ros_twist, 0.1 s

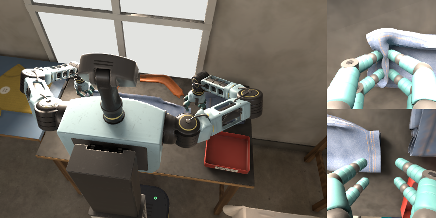R 441 -281 877, 0 3 -100, 0 -100 -3, 44, tips 19 -30 131, 19 30 131, -19 30 131, -19 -30 131. L 513 337 778, 1 -4 -100, 0 -100 4, 1, tips 18 15 130, 19 -2 130, -19 0 129, -19 17 129. Base. Camera -410 -199 2048, 57 5 -82, 12 -99 2

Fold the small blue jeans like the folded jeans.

right_twist: {linear: {x: 0.000, y: 0.000, z: 0.000}, angular: {x: 0.00, y: 0.00, z: 0.00}}
right_gripper: {position: 0.044}
right_thumb: {thumb_x: 0.000, thumb_y: 0.000, thumb_z: 0.000}
right_index: {index_x: 0.000, index_y: 0.000, index_z: 0.000}
right_middle: {middle_x: 0.000, middle_y: 0.000, middle_z: 0.000}
right_ring: {ring_x: 0.000, ring_y: 0.000, ring_z: 0.000}
left_twist: {linear: {x: 0.001, y: -0.010, z: 0.047}, angular: {x: 0.00, y: 0.00, z: 0.00}}
left_gripper: {position: 0.000}
left_thumb: {thumb_x: 0.000, thumb_y: 0.000, thumb_z: 0.000}
left_index: {index_x: 0.000, index_y: 0.000, index_z: 0.000}
left_middle: {middle_x: 0.000, middle_y: 0.000, middle_z: 0.000}
left_ring: {ring_x: 0.000, ring_y: 0.000, ring_z: 0.000}
cmd_vel: {linear: {x: 0.000, y: 0.000}, angular: {z: 0.00}}
